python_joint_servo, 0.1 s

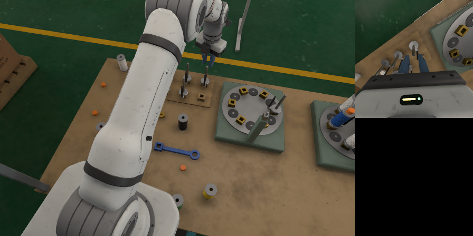R joints 2 56 71 0 53 17, 728 -30 955, 0 -1 -100, -33 -95 1, 23. Torso joints 611. Base. Camera 71 -148 1605, 47 19 -86, 36 -93 -1
arm.servo_j([0.044, 0.979, 1.245, -0.007, 0.922, 0.293])
arm.gripper.move(0.023)
torso.move(0.611)
base.move(0.000, 0.000, 0.000)

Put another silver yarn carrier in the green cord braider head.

arm.servo_j([0.044, 0.991, 1.242, -0.007, 0.912, 0.293])
